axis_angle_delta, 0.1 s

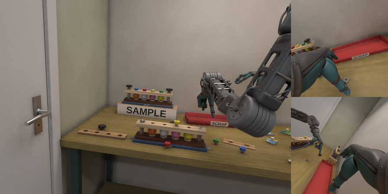R 355 -261 1097, 38 32 -87, 67 55 50, 96, tips 15 -12 123, 21 106 124, 4 106 125, -13 107 122. L 428 16 975, -12 -19 -97, -83 56 0, 72, tips 15 12 123, 15 -105 124, 6 -44 74, -10 -40 66. Base. Camera -74 962 1263, 70 -68 -22, -68 -73 6

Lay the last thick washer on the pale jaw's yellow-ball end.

right position: 0.0 0.0 0.0; thumb: 0.0 0.0 0.0
left position: 0.0 0.0 -0.5; rotation: 0.80 -0.51 -0.31 0.1; gripper: 6.8; thumb: 0.0 -0.6 0.1; index: 0.0 0.4 0.1; middle: 0.0 0.0 0.0; ring: 0.0 0.0 -0.1
base: 0.0 0.0 0.0
